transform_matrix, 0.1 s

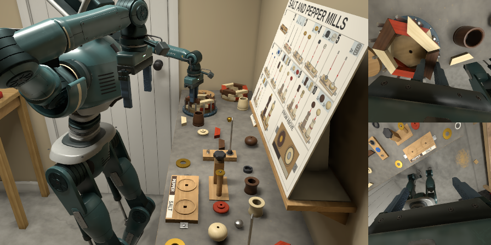R 300 -184 367, 0 0 -100, 0 -100 0, 110. L 261 484 85, 0 0 -100, -26 -97 0, 23. Base. Camera 646 -853 662, -28 85 -45, 95 31 0
right matrix: 1.000 0.000 0.000 0.300 0.000 -1.000 0.000 -0.184 0.000 0.000 -1.000 0.367; gripper: 0.110
left matrix: 0.966 -0.257 0.001 0.261 -0.257 -0.966 0.001 0.484 0.001 -0.001 -1.000 0.085; gripper: 0.023
base: 0.000 0.000 0.000

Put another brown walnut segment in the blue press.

right matrix: 1.000 0.000 0.000 0.300 0.000 -1.000 0.000 -0.184 0.000 0.000 -1.000 0.366
left matrix: 0.966 -0.257 0.002 0.262 -0.257 -0.966 0.002 0.483 0.002 -0.003 -1.000 0.078; gripper: 0.000
